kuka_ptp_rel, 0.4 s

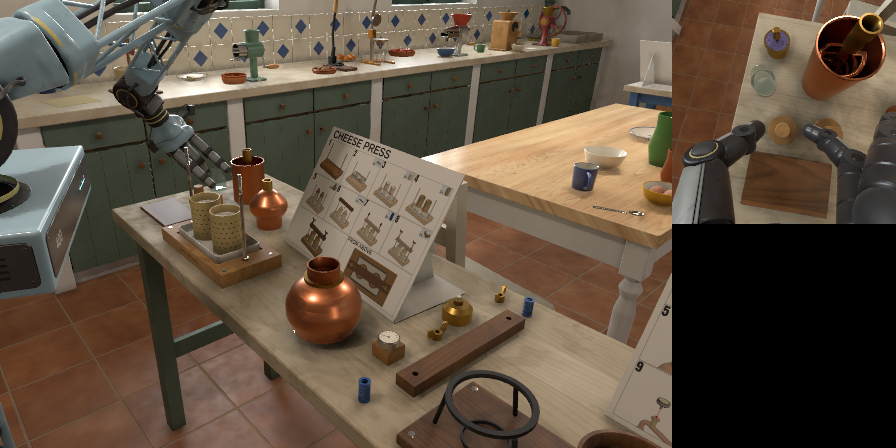R joints -40 68 54 96 78 -60 20, 358 748 102, 43 25 -87, 51 -86 0, 49, tips 0 -37 176, 30 123 159, 0 35 178, -30 125 157. Torso joints 584. Camera 336 -713 580, 26 87 -42, 96 -28 0

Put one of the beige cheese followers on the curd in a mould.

PTP_REL {A1 -0.31, A2 0.70, A3 -0.49, A4 -0.34, A5 -0.60, A6 0.27, A7 0.40}
GRIP(45.0)
SET_thumb({thumb_x 0.0, thumb_y 2.3, thumb_z -0.2})
SET_middle({middle_x 0.0, middle_y -4.2, middle_z -0.1})
